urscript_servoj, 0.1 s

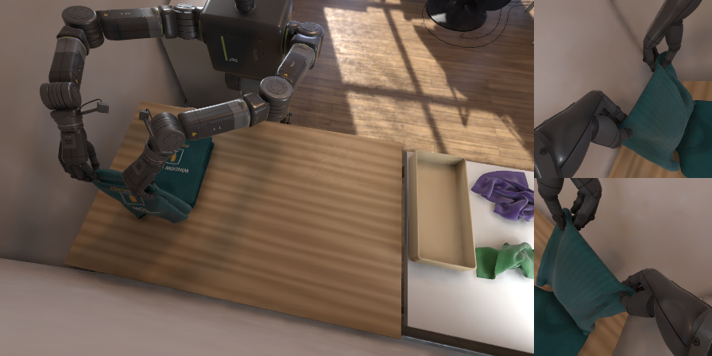R joints 116 52 -107 79 -85 53 -167, 614 -315 320, 9 3 -100, 96 26 9, 2, tips 21 62 116, 23 80 129, 4 77 126, -12 76 122, -27 78 109. L joints 102 -4 -82 44 83 -57 13, 640 -133 342, 12 -10 -99, -77 62 -15, 3, tips 15 -32 125, 21 -51 126, 3 -49 126, -13 -47 122, -28 -48 109. Torso joints 313. Base. Camera 840 287 1070, -39 -11 -92, -24 97 -1
servoj([2.0225, 0.9098, -1.8737, 1.3823, -1.4806, 0.9329, -2.9126]) # right
rq_move(250) # right
set_thumb([0.021, 0.062, 0.116]) # right
set_index([0.023, 0.080, 0.129]) # right
set_middle([0.004, 0.077, 0.126]) # right
set_ring([-0.012, 0.076, 0.122]) # right
set_little([-0.027, 0.078, 0.109]) # right
servoj([1.7811, -0.0785, -1.4337, 0.7718, 1.4528, -0.9977, 0.2188]) # left
rq_move(246) # left
set_thumb([0.015, -0.032, 0.125]) # left
set_index([0.021, -0.051, 0.126]) # left
set_middle([0.003, -0.049, 0.126]) # left
set_ring([-0.013, -0.047, 0.122]) # left
set_little([-0.028, -0.048, 0.109]) # left
set_torso([0.313])
set_base([0.000, 0.000, 0.0000])

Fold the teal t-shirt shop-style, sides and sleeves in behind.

servoj([2.0219, 0.9122, -1.8745, 1.3862, -1.4829, 0.9325, -2.9102]) # right
rq_move(255) # right
set_thumb([0.020, 0.075, 0.106]) # right
set_index([0.022, 0.065, 0.128]) # right
set_middle([0.004, 0.073, 0.126]) # right
set_ring([-0.013, 0.075, 0.122]) # right
servoj([1.7792, -0.0811, -1.4292, 0.7588, 1.4685, -1.0085, 0.1933]) # left
rq_move(255) # left
set_thumb([0.020, -0.072, 0.106]) # left
set_index([0.018, -0.028, 0.115]) # left
set_middle([0.005, -0.037, 0.119]) # left
set_ring([-0.012, -0.047, 0.121]) # left
set_torso([0.314])
set_base([0.000, 0.000, 0.0002])
